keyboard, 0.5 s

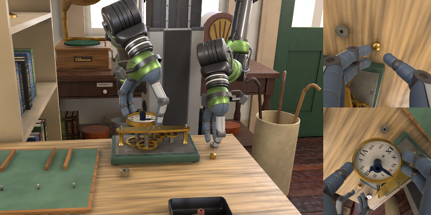R -39 280 776, -1 100 0, -78 -1 62, 76, tips 0 -47 146, 12 46 147, -12 46 147. L 152 381 862, -1 100 4, 16 4 -99, 19, tips 0 19 145, 12 -18 146, -12 -17 146. Base. Camera 441, 1 32 95, 100 -2 0

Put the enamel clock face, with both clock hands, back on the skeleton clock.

R> d18 f5 w84 x15 L> f2 w1 middle 0 -1 0
